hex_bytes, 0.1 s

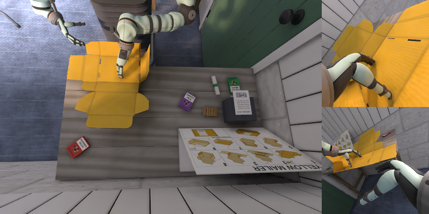R -338 718 519, 94 33 4, -2 17 -98, 81, tips 13 -11 103, 18 89 104, 4 89 105. L -129 727 350, 0 100 -1, 27 1 96, 81, tips 13 11 103, 17 -89 104, 4 -90 105. Base. Camera 1500, 7 98 20, 100 -7 0

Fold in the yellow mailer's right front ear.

7EB7FE8118008008000008008008008008008008008008007FF801809800800800000800800800800800800800800800800800800
